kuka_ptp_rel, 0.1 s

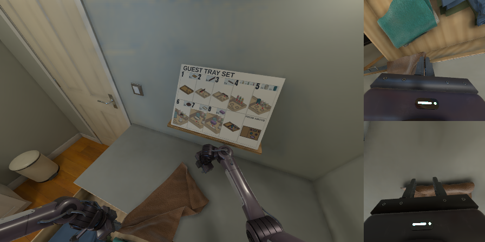R joints 14 6 -13 80 -64 -78 -42, 490 -117 894, 12 5 -99, -88 -46 -13, 44. L joints -5 81 -51 113 -37 -13 53, 216 305 862, -4 -26 -96, 76 62 -20, 3. Torso joints 902. Base. Head 0 43. Camera 138 2 1618, 73 0 -68, 0 -100 0

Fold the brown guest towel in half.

R: PTP_REL {A1 -0.20, A2 0.93, A3 -2.36, A4 0.32, A5 1.41, A6 0.56, A7 -0.09}
L: PTP_REL {A1 -0.50, A2 0.65, A3 -0.26, A4 0.13, A5 0.88, A6 0.36, A7 -0.24}
L: GRIP(0.0)
